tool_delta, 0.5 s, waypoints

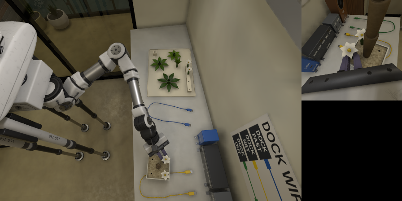R 30 770 50, 44 63 -64, -83 1 -56, 11. Base. Camera 906, -5 90 43, 100 5 0

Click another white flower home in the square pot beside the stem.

R489500508500500500489 B500500500
